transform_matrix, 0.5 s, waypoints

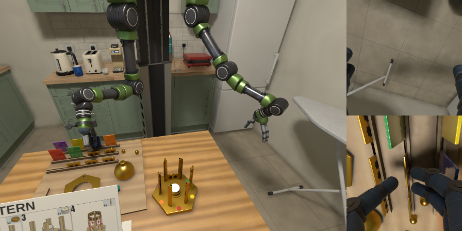R 375 -512 936, 14 -3 -99, -96 25 -14, 16, tips 0 -17 146, 12 16 147, -12 16 147. L 568 399 839, 0 0 -100, -100 0 0, 126, tips 0 75 145, 12 -74 147, -12 -74 147. Base. Camera 1056 -428 1484, -75 38 -54, 45 89 1
right matrix: -0.249 -0.958 0.140 0.375 -0.968 0.247 -0.032 -0.512 -0.004 -0.144 -0.990 0.936; gripper: 0.016; thumb: 0.000 -0.017 0.146; index: 0.012 0.016 0.147; middle: -0.012 0.016 0.147
left matrix: -0.001 -1.000 -0.001 0.568 -1.000 0.001 0.001 0.399 -0.001 0.001 -1.000 0.839; gripper: 0.126; thumb: 0.000 0.075 0.145; index: 0.012 -0.074 0.147; middle: -0.012 -0.074 0.147
base: 0.000 0.000 0.000

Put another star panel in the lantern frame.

right matrix: -0.249 -0.967 -0.053 0.377 -0.969 0.249 0.014 -0.511 -0.001 0.055 -0.998 0.919; thumb: 0.000 -0.017 0.145; index: 0.012 0.015 0.147
left matrix: -0.001 -1.000 -0.001 0.568 -1.000 0.001 0.002 0.399 -0.002 0.001 -1.000 0.839
